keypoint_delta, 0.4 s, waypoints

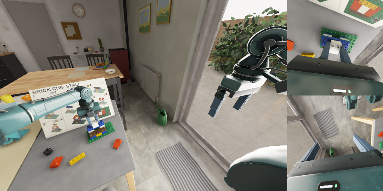R 291 224 259, 0 100 0, -95 0 -30, 110. L -302 452 407, 0 100 0, 83 0 56, 30. Base. Camera 539, 0 54 84, 100 0 0

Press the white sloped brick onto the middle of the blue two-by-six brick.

R500500500 L500511500492500494510501506 B500500500
